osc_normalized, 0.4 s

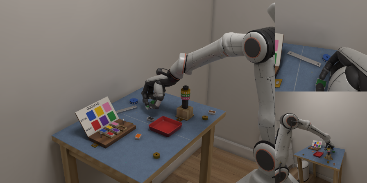R 692 14 36, 6 34 -94, 99 -17 0, 4, tips 24 46 155, 26 81 157, 9 63 94, -14 59 84, -31 58 76. Camera -340 874 739, 72 -56 -42, -62 -78 -3

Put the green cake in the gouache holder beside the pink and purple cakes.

[-0.081, 0.112, 0.018, -0.011, 0.006, -0.335, 1.00, 0.004, 0.012, -0.005, 0.007, -0.007, -0.006, 0.000, 0.006, -0.019, 0.001, 0.002, -0.019, -0.005, 0.006, -0.012]
